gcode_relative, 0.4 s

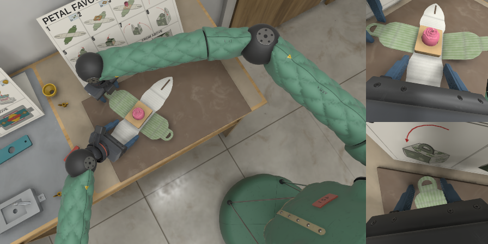R 885 234 818, 0 0 -100, 20 -98 0, 60. L 733 277 821, 16 -76 -64, -98 -21 0, 80. Camera 451 258 1781, 18 -16 -97, -65 -76 0

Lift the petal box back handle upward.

T1 G91 G1 X0.7 Y-0.3 Z0.6 A0.0 B0.0 C0.0 S33.8
T2 G91 G1 X0.0 Y-0.1 Z0.0 A0.0 B0.0 C0.0 S70.6
